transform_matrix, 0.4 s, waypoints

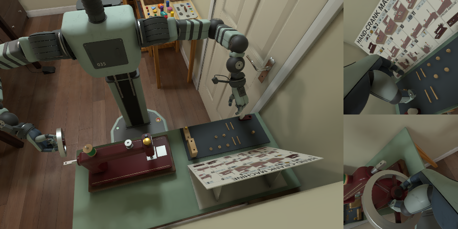R 371 -258 189, 9 99 -11, 67 -14 -73, 13, tips 13 23 104, 12 59 105, 5 38 53, -8 36 46. L 384 493 190, 0 0 -100, -98 -18 0, 24, tips 13 -13 104, 13 -65 106, 5 -36 62, -8 -34 55. Base. Camera 750 114 849, -52 12 -85, 24 97 0
right matrix: 0.739 0.668 0.093 0.371 0.004 -0.143 0.990 -0.258 0.674 -0.731 -0.109 0.189; gripper: 0.013; thumb: 0.013 0.023 0.104; index: 0.012 0.059 0.105; middle: 0.005 0.038 0.053; ring: -0.008 0.036 0.046
left matrix: 0.184 -0.983 0.002 0.384 -0.983 -0.184 0.003 0.493 -0.002 -0.003 -1.000 0.190; gripper: 0.024; thumb: 0.013 -0.013 0.104; index: 0.013 -0.065 0.106; middle: 0.005 -0.036 0.062; ring: -0.008 -0.034 0.055
base: 0.000 0.000 0.000

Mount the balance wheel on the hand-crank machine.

right matrix: 0.795 0.574 0.197 0.412 -0.189 -0.074 0.979 -0.279 0.576 -0.816 0.050 0.204; gripper: 0.001; thumb: 0.017 0.053 0.091; index: 0.018 0.026 0.090
left matrix: 0.184 -0.983 0.003 0.384 -0.983 -0.184 0.002 0.493 -0.001 -0.003 -1.000 0.189; thumb: 0.013 -0.014 0.104; index: 0.013 -0.064 0.106
